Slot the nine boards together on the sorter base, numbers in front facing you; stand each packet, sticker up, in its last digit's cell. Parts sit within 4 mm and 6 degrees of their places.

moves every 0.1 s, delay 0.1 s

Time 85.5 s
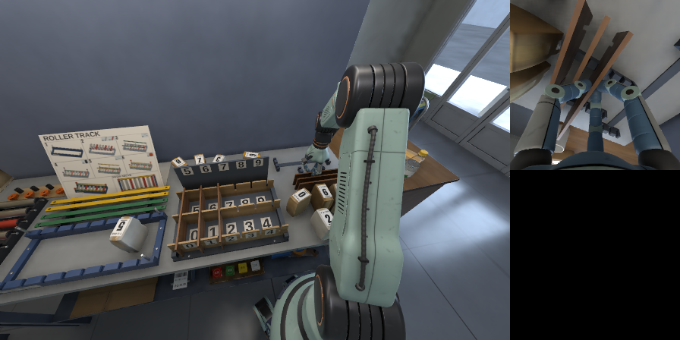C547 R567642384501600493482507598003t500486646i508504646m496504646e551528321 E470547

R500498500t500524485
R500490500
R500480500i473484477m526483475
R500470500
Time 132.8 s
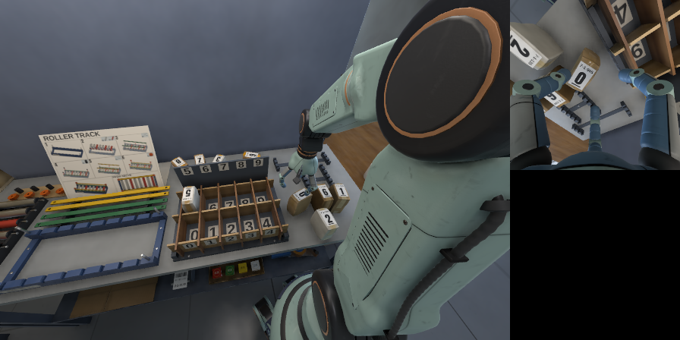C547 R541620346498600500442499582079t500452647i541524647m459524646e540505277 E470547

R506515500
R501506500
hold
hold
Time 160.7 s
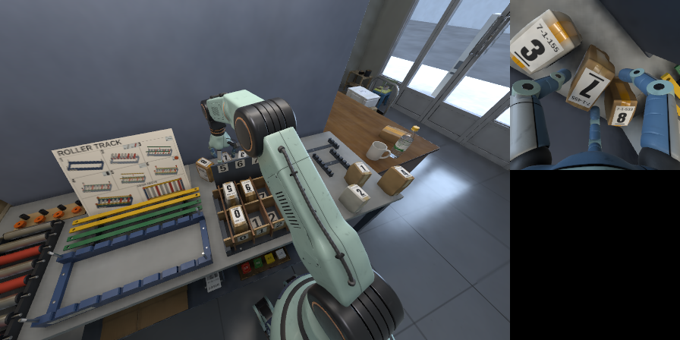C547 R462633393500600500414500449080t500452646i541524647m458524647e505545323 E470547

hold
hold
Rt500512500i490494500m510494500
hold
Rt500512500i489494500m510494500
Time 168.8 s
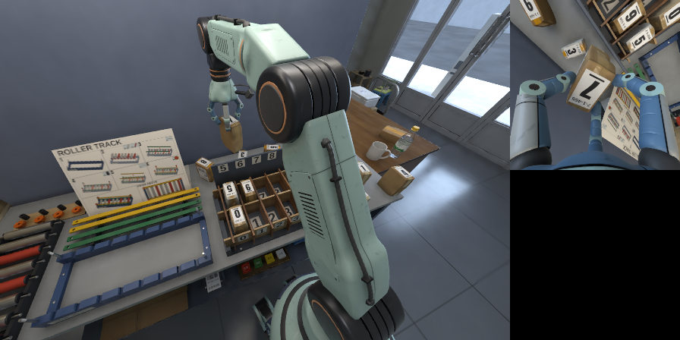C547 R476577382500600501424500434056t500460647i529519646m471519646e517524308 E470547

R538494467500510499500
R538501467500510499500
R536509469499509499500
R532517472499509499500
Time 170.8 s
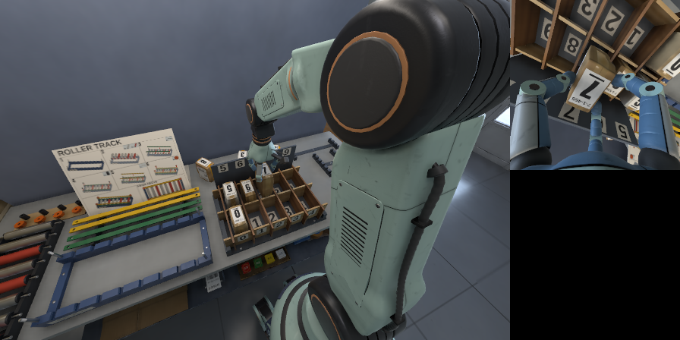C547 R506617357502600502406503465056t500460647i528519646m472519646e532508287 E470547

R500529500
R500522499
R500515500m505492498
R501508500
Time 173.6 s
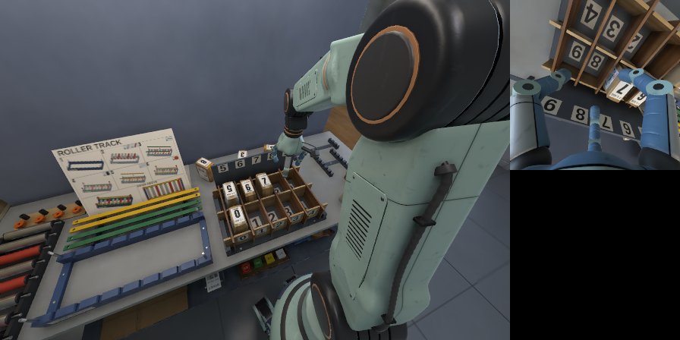C547 R533611363499600501405499469079t500452647i541523647m459524647e538507287 E470547

R554506512500503501500
R552506512500503501500
R551507511499503501500
R552507511499502501500
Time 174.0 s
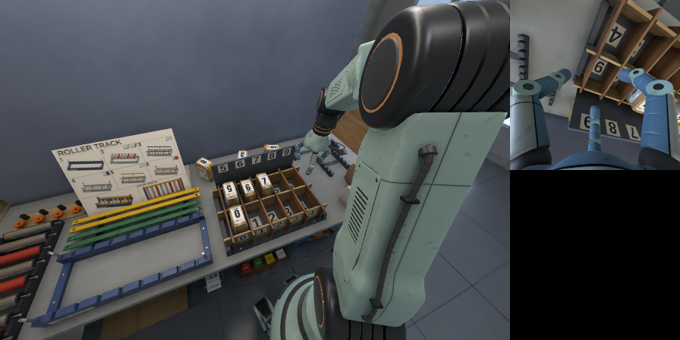C547 R556613369496600500404496473079t500452647i541523647m459524647e544509293 E470547

R552508512500502501500
R553508512500503501500
R554508511500503501500
R552508511500503501500
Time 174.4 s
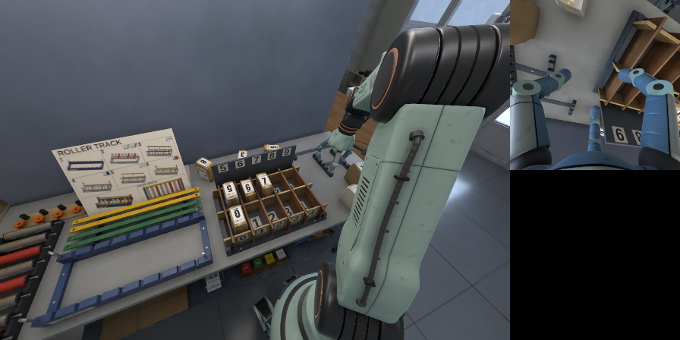C547 R579617374493600499403493477079t500452647i541523647m459524647e553514303 E470547

R551508511499503501500
R552508512499502501500
R553509512500502501500
R550510511500502501500
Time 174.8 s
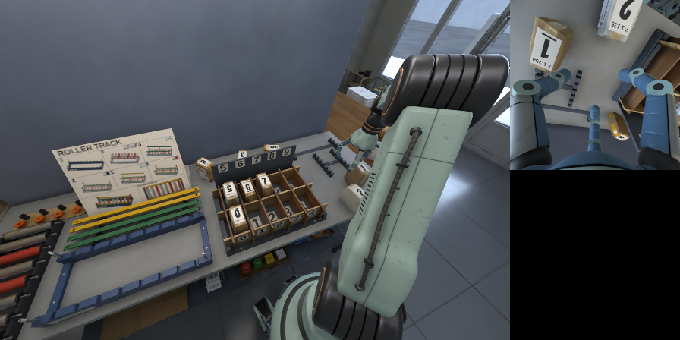C547 R605621380490599498402490481079t500452647i541523647m459524647e569525314 E470547

R542510509500502500500
R531509507
R517505504
hold
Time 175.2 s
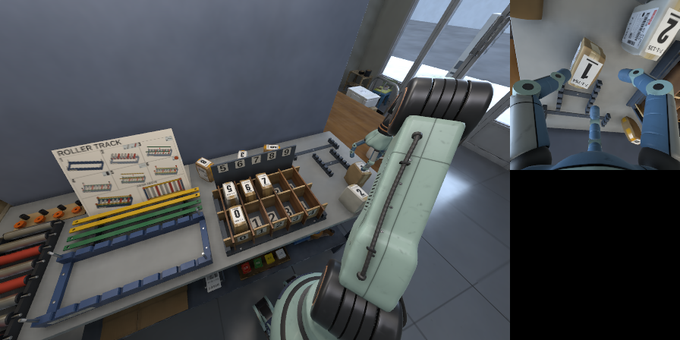C547 R619624383490599498402489483079t500452647i541523647m459524647e577532318 E470547

R500500500500500500500
hold
hold
R499509500
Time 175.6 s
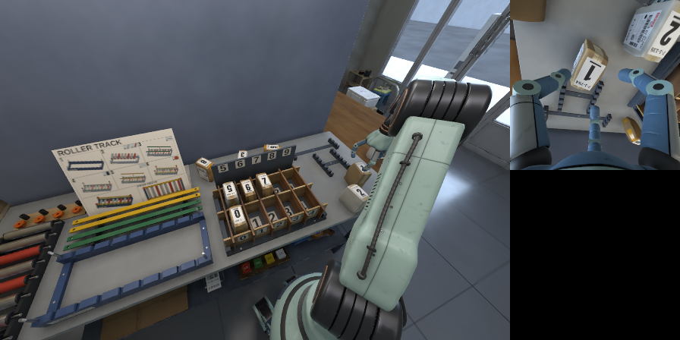C547 R619624384490599498402489483079t500452647i541523647m459524647e579533319 E470547

R499517499
R499519499
R500517499
R500516500
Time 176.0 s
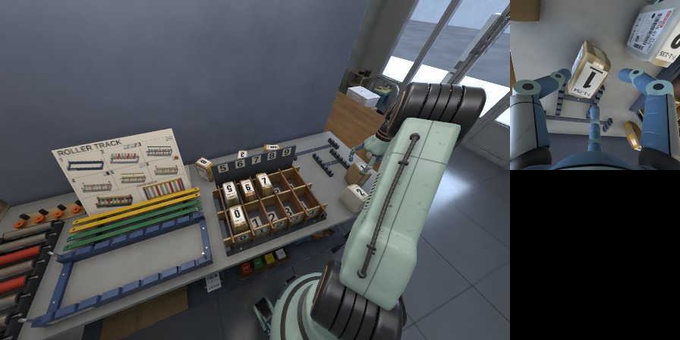C547 R619631383490599498402489483079t500452647i541523647m459524647e579535320 E470547

R500514500
R500508500
hold
hold
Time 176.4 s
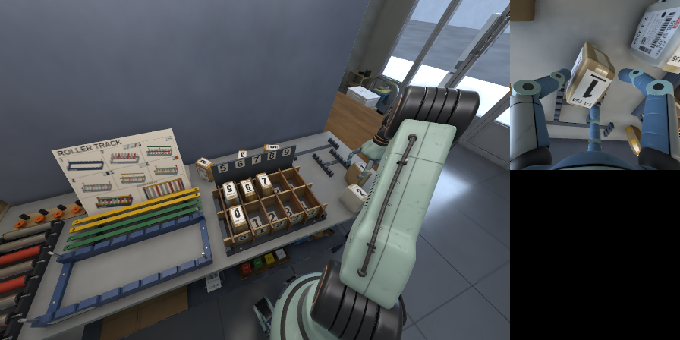C547 R619636383490599498402489483079t500452647i541523647m459524647e580537321 E470547

hold
Rt500512500i490494500m510494500
hold
Rt500512500i489494500m511494500
Rt500502499i498498499m502498499
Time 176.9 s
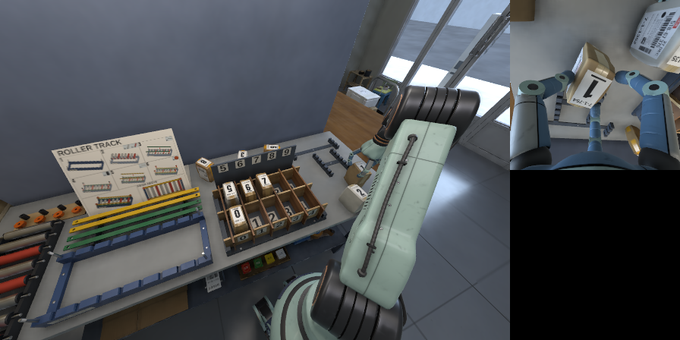C547 R619636383490599498402489483067t500458647i535521647m465521647e580537321 E470547

Rt500505498i495496498m505496498
Rt500509498i491493497m509493497
Rt500511498i490493497m510493497
Rt500512497i490492497m510492497
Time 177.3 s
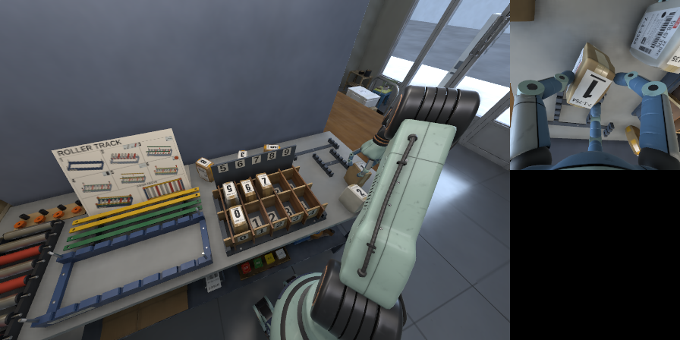C547 R619636383490599498402489483063t500458647i532521646m468521646e580537321 E470547

R499493500t500512498m508493498
R498480500i493493498
R491467499501499500500
R479460497
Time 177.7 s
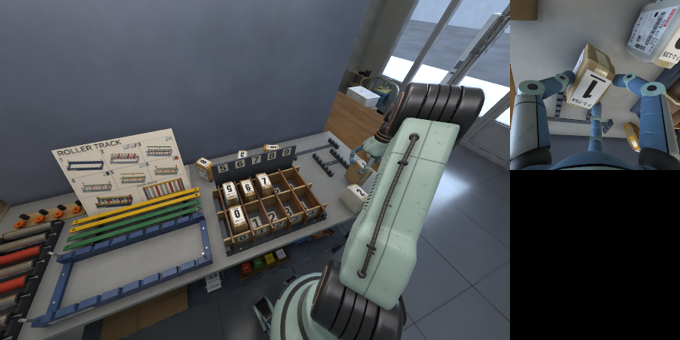C547 R618630383490599498402490483060t500458647i530520646m470520646e579535320 E470547

R467460496500499500500
R458466494499498500500
R454472493500498500500
R451476491500498500500
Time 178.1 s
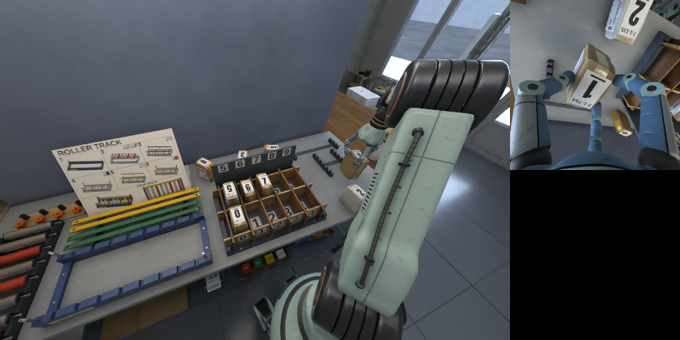C547 R603614381490600498403490480060t500458647i529520646m471520646e569524313 E470547

R450479489500497500500
R450482488
R450483486499498501500
R449485484499498501500
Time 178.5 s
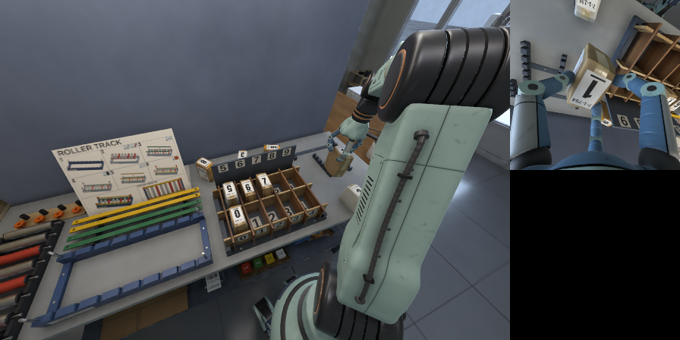C547 R581605375491600499403491477059t500458647i529520646m471520646e556515303 E470547

R449487483500498501500
R450488482500497500500
R451488480
R451489478499498501500
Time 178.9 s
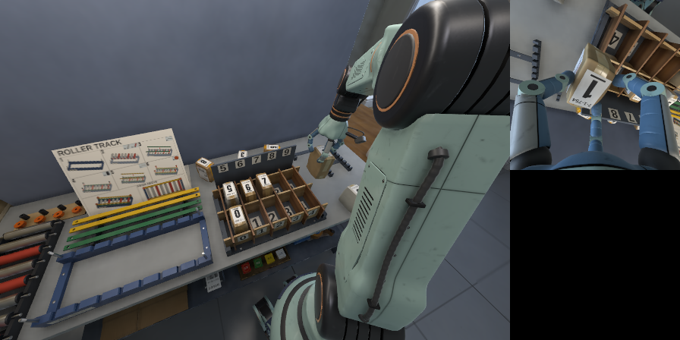C547 R558600367491600498404491474059t500458647i529520646m471520646e546508291 E470547

R452491476499498501500
R451492475499498501500
R451493473500497501500
R452494472
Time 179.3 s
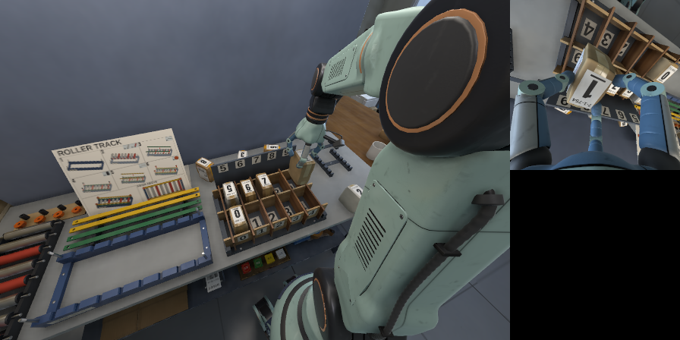C547 R537596356491600498405490471059t500458647i529520646m471520646e541505278 E470547

R455496471499498501500
R455498469499498501500
R456501468499498500500
R457505467499498500500
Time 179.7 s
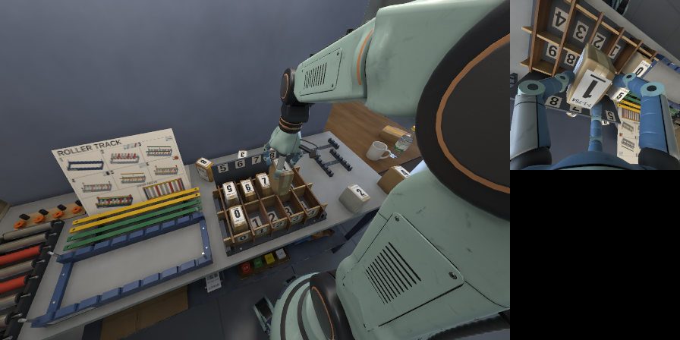C547 R517595342491600497406490468059t500458647i529520646m471520646e540503266 E470547

R460512468499498501500
R467519473499498501500
R476524479
R486527488
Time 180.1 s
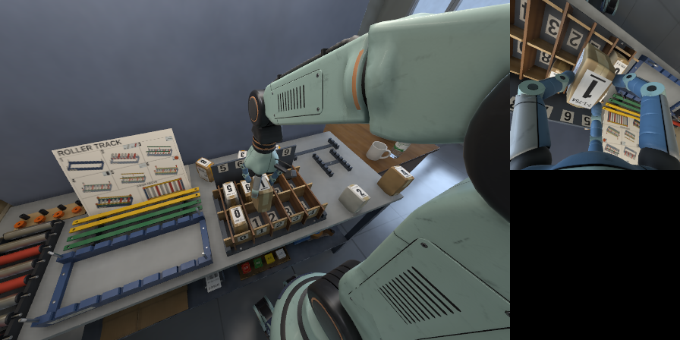C547 R501601329491600496407491465059t500458647i529520646m471520646e543502261 E470547

R494521495
R498510498
hold
hold
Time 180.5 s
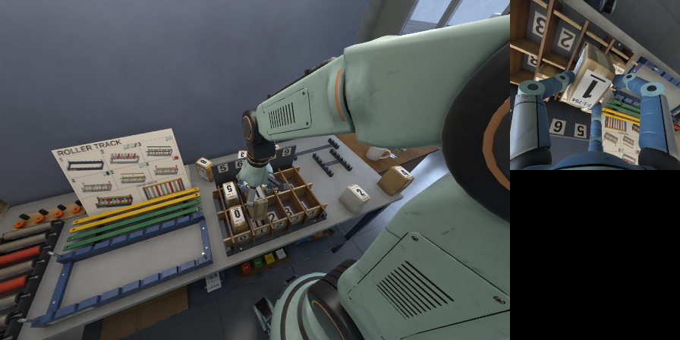C547 R499608326491599496407490465059t500458647i529520646m471520646e542502264 E470547

hold
R500510500501499498500
R500522500503499497500
R500533500502500498500
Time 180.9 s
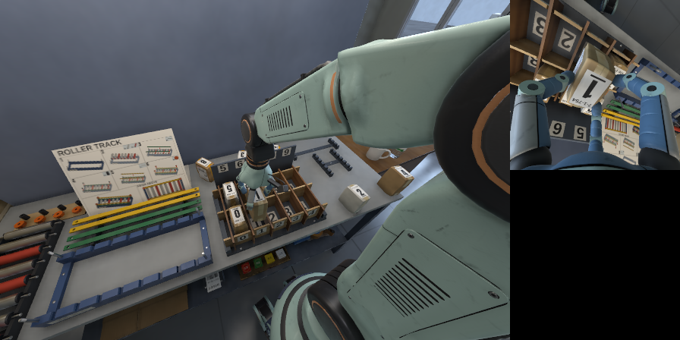C547 R499611326492600497407492464059t500458647i529520646m471520646e541502265 E470547

R500539499501500499500
R500537499
R500531500
R501523500
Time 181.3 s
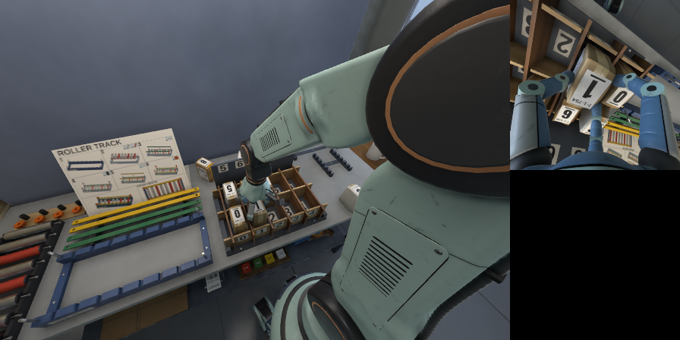C547 R499627326494600498407494464059t500458647i529520646m471520646e536504273 E470547

R501516500
R500508500
hold
hold
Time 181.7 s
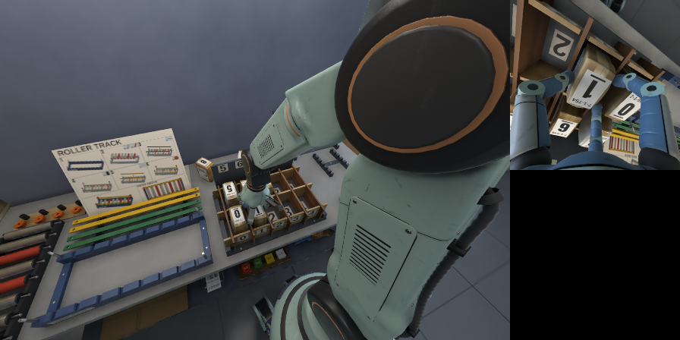C547 R499633326494600499407494464059t500458647i529520646m471520646e533506279 E470547

hold
Rt500510498i495494499m505494499
Rt500504499i501497500m498497500
Rt500498500i508501501m492501501
Rt500496500i511503501m490503501
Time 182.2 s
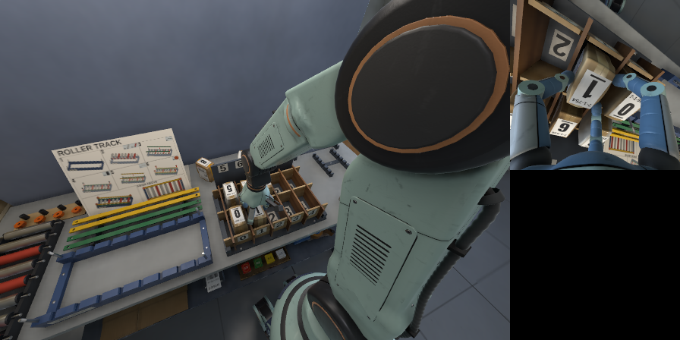C547 R499633326494600499407494464061t500457647i530521646m470520646e533506279 E470547

Rt500496500i511503501m489503501
Ri508502500m493502500
Ri502501500m498501500
Rt500500499
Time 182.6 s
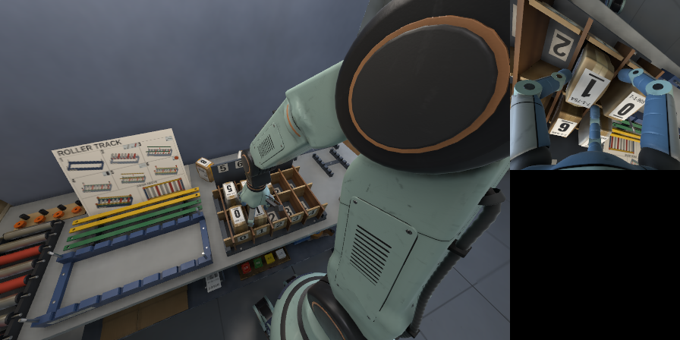C547 R499633326494600499407494464078t500453647i541523647m459523647e533506279 E470547

Rt500501500i499500500
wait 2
R500487500t500498500i501500500m499500500
R499474501
R496465504500499500500
R492462509499497500500
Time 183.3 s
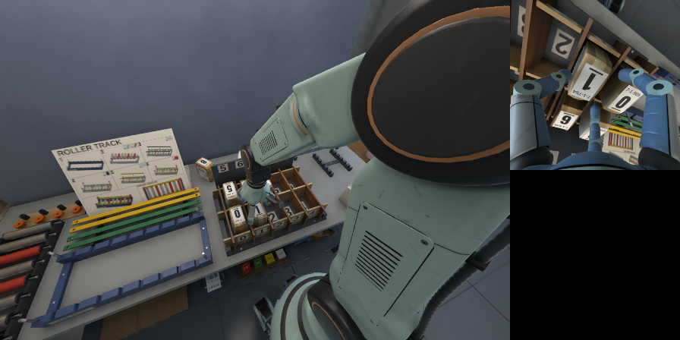C547 R499628326494600499407494464079t500453647i541524647m459523647e535504275 E470547

R485463517499494500500
R478468525499492500500
R472476532499491500500
R467482536500490500500
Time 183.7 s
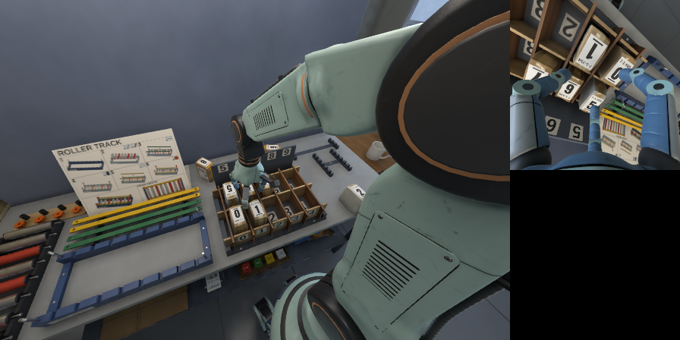C547 R493611333494600497410493457079t500452647i541524647m459524647e536504273 E470547

R465487538500489500500
R465491538500489501500
R465494539499490501500
R464496539499490501500
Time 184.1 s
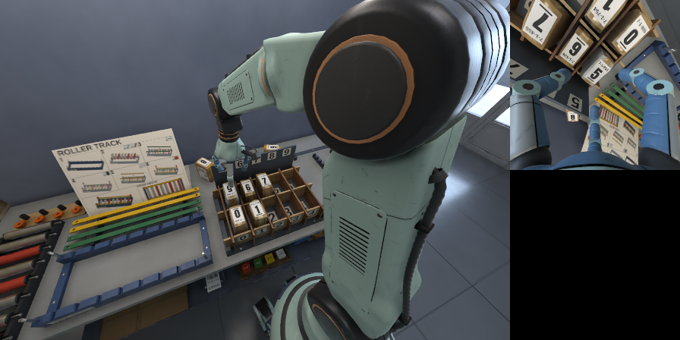C547 R478605349495600496418493443080t500452647i541524647m459524647e527509286 E470547

R464499539500490501500
R465501539500490502500
R464504540500489502500
R465508539500489501500
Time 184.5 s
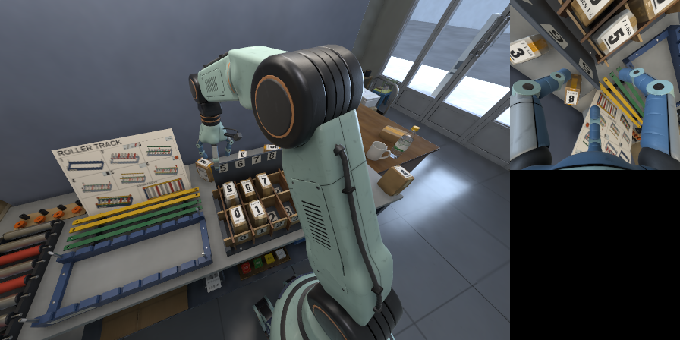C547 R462604366495600493428491431080t500452647i541524647m459524647e514521302 E470547

R466514538500490501500
R468521535501490502500
R474529529501491502500
R481534521500493501500
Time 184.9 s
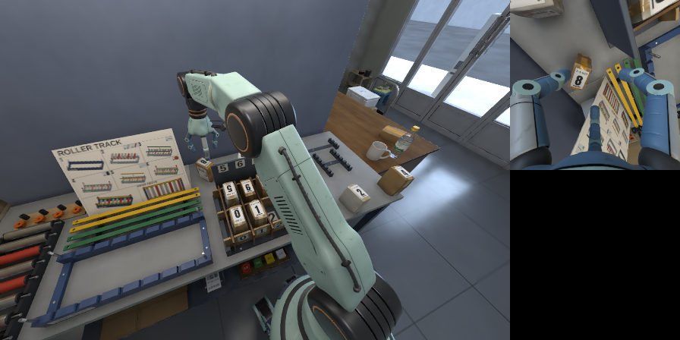C547 R447610382495600491441490420080t500452647i541524647m459524647e501541318 E470547

R488533512500495501500
R494529506
R498517502501499501500
R500505501
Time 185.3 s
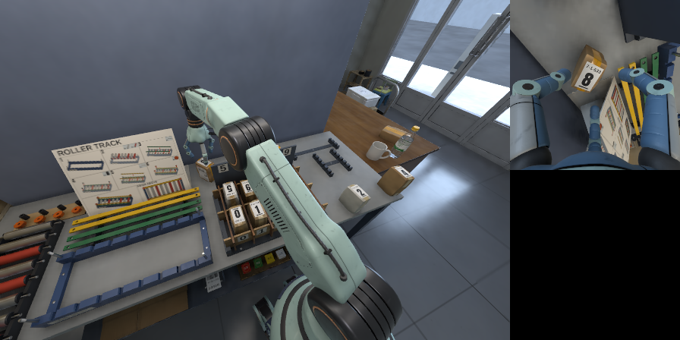C547 R441624388495599491447489416080t500452647i541524647m459524647e496556325 E470547

hold
hold
R497508499
R494517498
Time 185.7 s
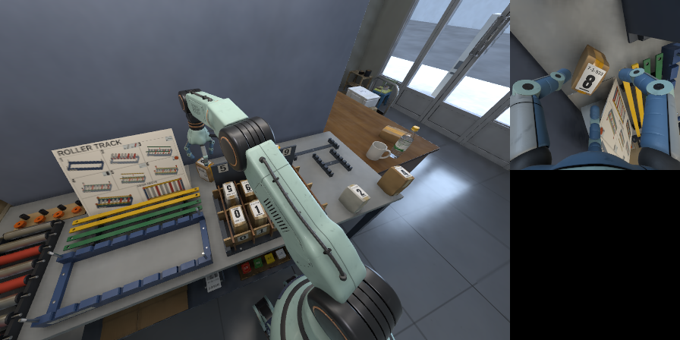C547 R441625388494599491448490416080t500452647i541524647m459524647e496556325 E470547

R494520498
R496517499500499500500
R499516499
R500514500
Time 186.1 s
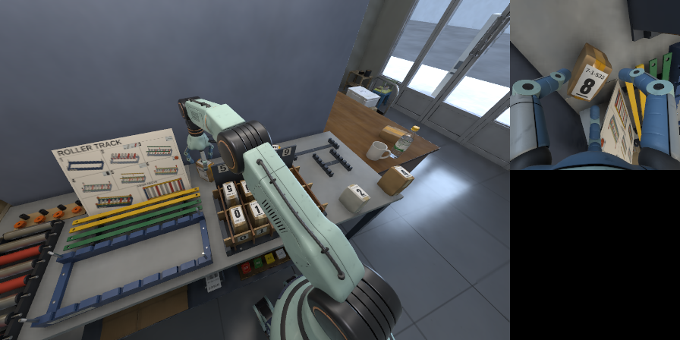C547 R438632387495599491448490415080t500452647i541524647m459524647e494559325 E470547

R500508500
hold
hold
Rt500506500i495497500m505497500
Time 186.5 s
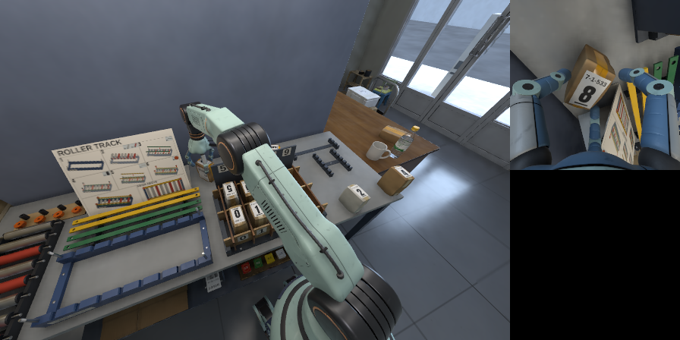C547 R438636387495599491448489415080t500452647i541524647m459524647e494560326 E470547

Rt500512500i489494500m511494500
Rt500512500
Rt500499500i489494500m511494500
Rt500503499i498497499m503497499
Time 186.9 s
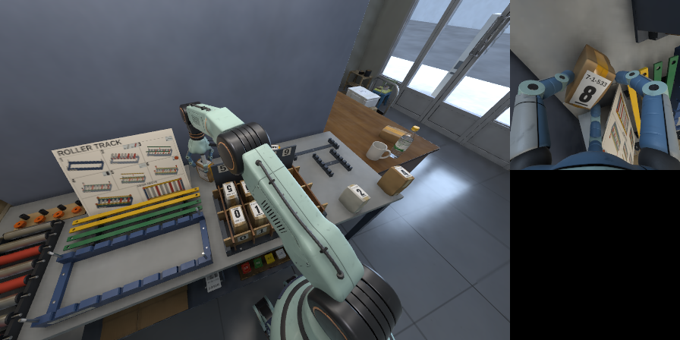C547 R438636387495599491448490415067t500458647i535522647m465522648e494560325 E470547

Rt500507498i495495497m506495497
Rt500513497i492494496m508493496
Rt500512498m508493497
Ri493494498
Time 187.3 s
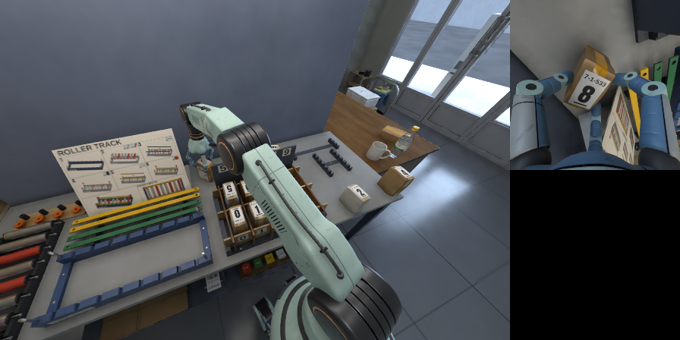C547 R438636387495599491448490415062t500457647i531520645m470520646e494560325 E470547

Ri495494499
R500498500
R500486500
R500472500500501500500
